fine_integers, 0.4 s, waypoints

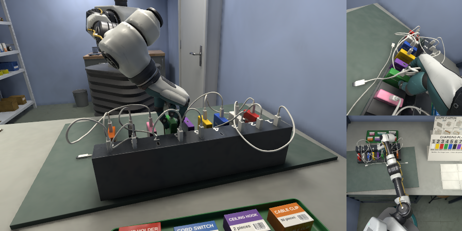R 582 -475 123, -9 7 -99, 71 70 -1, 3, tips 15 35 124, 16 63 125, 7 45 63, -10 43 56, -22 42 51. Base. Camera 836 -881 347, -48 79 -39, 86 51 -2
58221,-47485,12336,-11746,-27931,-475,348,1501,3544,12382,1573,6270,12522,666,4515,6266,-1014,4301,5644,-2212,4215,5114,0,0,0

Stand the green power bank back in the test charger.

58171,-47366,11803,-11719,-27884,-388,0,1725,5293,11743,1841,4494,11912,665,4517,6258,-1030,4317,5632,-2181,4215,5102,0,-3,0
